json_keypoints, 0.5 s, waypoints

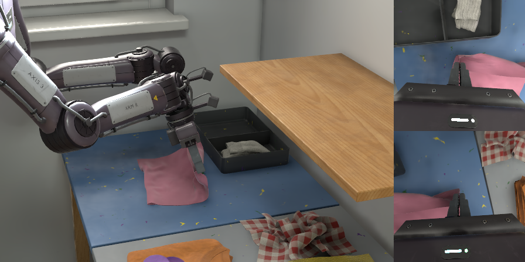R 543 24 93, 31 -23 -92, -6 -97 22, 2. L 549 239 92, 24 1 -97, -3 -100 -1, 2. Base. Camera 300 -1371 845, 15 90 -42, 99 -16 1
{"right": {"points": [505.0, 51.6, 204.0, 543.4, 35.0, 91.0, 542.1, 13.6, 95.8]}, "left": {"points": [520.2, 238.0, 208.7, 548.5, 227.8, 92.0, 549.0, 249.6, 92.3]}, "base": [0.0, 0.0, 0.000]}

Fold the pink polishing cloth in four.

{"right": {"points": [531.4, 50.3, 195.7, 557.9, 36.9, 78.7, 556.6, 12.2, 84.0]}, "left": {"points": [540.2, 237.7, 198.6, 563.2, 228.2, 80.7, 563.7, 248.3, 81.0]}, "base": [-0.1, 0.0, 0.000]}
